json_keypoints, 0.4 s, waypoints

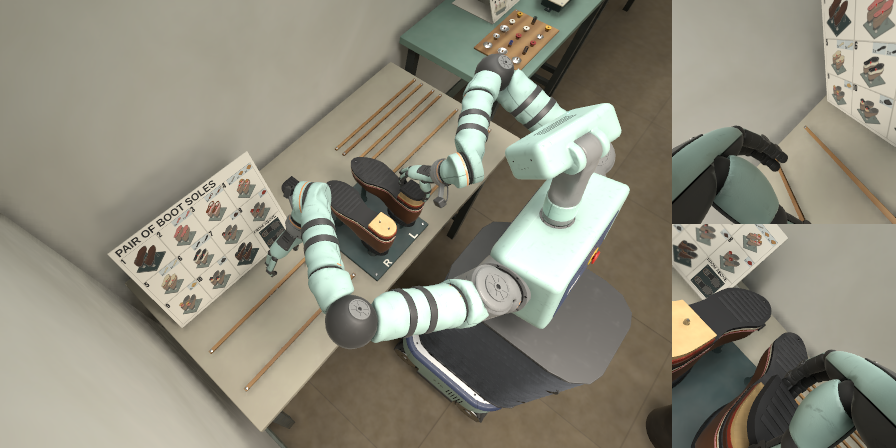R 390 59 224, 0 0 -100, 100 0 0, 57, tips 13 4 105, 18 73 105, 3 74 105. L 509 421 215, 3 -1 -100, 0 -100 1, 67, tips 13 0 105, 17 -79 105, 4 -79 106. Base. Camera 135 639 1158, 32 -35 -88, -74 -67 -1
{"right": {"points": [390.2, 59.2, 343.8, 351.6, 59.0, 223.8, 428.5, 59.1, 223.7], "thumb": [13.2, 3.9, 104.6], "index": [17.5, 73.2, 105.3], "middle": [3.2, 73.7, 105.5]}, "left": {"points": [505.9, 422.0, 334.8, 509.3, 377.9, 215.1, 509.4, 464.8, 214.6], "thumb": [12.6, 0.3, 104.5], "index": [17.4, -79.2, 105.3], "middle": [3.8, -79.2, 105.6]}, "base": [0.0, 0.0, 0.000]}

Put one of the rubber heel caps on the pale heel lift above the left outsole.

{"right": {"points": [390.1, 65.1, 343.5, 359.1, 59.7, 223.6, 421.3, 60.1, 223.7], "thumb": [13.5, 15.5, 104.5], "index": [17.9, 65.0, 105.1], "middle": [3.3, 70.7, 104.8]}, "left": {"points": [504.6, 422.4, 334.7, 508.8, 378.0, 215.2, 509.2, 464.8, 214.5], "thumb": [13.2, 0.2, 104.5], "index": [17.3, -79.6, 105.2], "middle": [3.9, -79.2, 105.6]}, "base": [-0.4, -0.4, 0.000]}
